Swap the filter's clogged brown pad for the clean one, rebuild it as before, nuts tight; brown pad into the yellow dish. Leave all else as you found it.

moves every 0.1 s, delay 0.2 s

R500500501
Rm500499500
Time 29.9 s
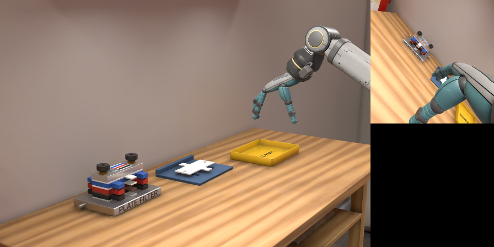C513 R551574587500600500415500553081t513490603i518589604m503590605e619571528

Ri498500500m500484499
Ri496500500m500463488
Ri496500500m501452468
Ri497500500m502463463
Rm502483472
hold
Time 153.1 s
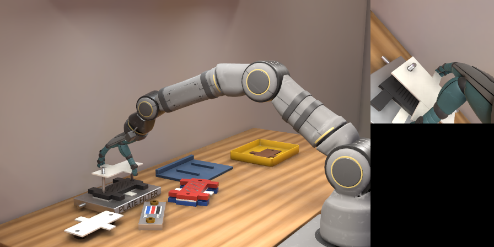C513 R452615611499600504417497555081t513481598i518599598m504598600e542548560

R500505501
R500512501
R501519501
R501525500
R501526500
R500522500
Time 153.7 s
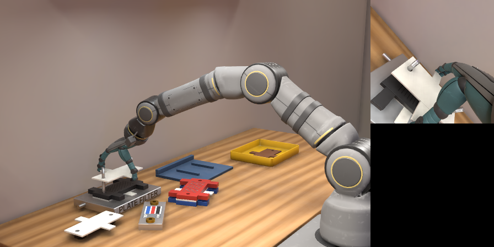C513 R452621612499600504417497555081t513481598i518599598m504598600e540550560

R500515500
R500508500
hold
Rm499495502
hold
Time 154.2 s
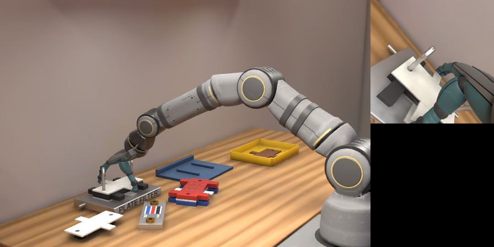C513 R452627611499600504417497555081t513481598i518599598m504598600e539552561

hold
Rt500503502i500499501m500497501
Rt500499500i501500500m501500500
Rt499499499i500501499m501501499
Rt500499498i500502498m500502498
Rt499498498i500502498m500502498
hold
R500497500t500495497i500504497m500505496
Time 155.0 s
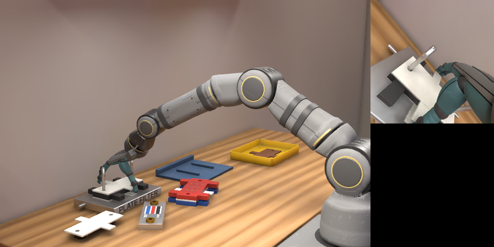C513 R452627611499600504417497555081t513479597i518601597m504600599e539552561

R500491500t501495497
R501480500
R501469501
R505460501500499500500
R511454502500498500500
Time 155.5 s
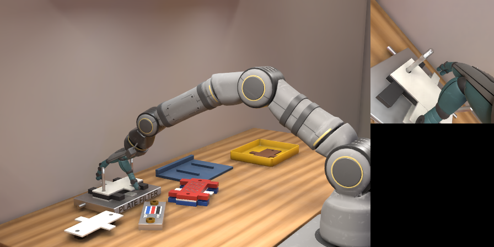C513 R452624611499600504417497555081t513474593i518605594m504605595e540550560

R522455504500496500500
R535461507499495500500
R548472509499493499500t500504503i500495504m500494504
R559485510498491499500t500509506i500489508m500489508
R567498511498489499500t500510507i500488508m500488508
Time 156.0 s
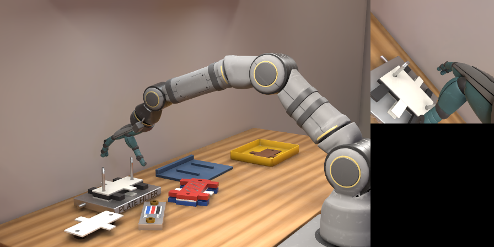C513 R459607613498600504415496552081t513474593i518605594m504606595e550541560

R570509512498489499500t500508505i500487508m500488507
R570517513498489499500t500505503i500486505m500487504
R568524512498489499500t500504502i500488503m500488502
R561531511498490499500t500505502m500496500
R550537508499492499500t500507503m500496500
